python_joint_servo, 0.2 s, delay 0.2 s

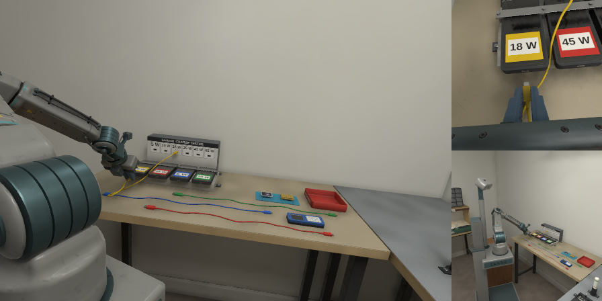R joints -91 61 -67 121 121 33 -73, 522 324 49, 61 21 -76, 32 -95 0, 11. Torso joints 479. Base. Camera -110 -335 401, 89 38 -25, 41 -91 9
arm.servo_j([-1.585, 1.069, -1.167, 2.106, 2.116, 0.570, -1.274])
arm.gripper.move(0.011)
torso.move(0.479)
base.move(0.000, 0.000, 0.000)

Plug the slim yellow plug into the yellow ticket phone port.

arm.servo_j([-1.566, 1.056, -1.163, 2.080, 2.079, 0.556, -1.251])
arm.gripper.move(0.000)
